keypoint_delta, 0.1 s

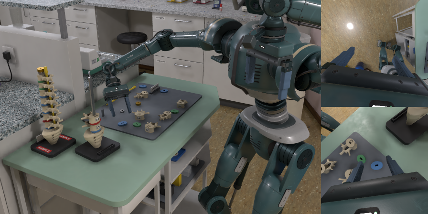R -193 767 1523, 28 74 -61, -91 -1 -43, 66. L 257 378 880, 0 100 0, -46 0 89, 110. Base. Camera 1639, -1 44 90, 100 2 0

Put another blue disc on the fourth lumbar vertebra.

R501514499491500496505500504 B500500500
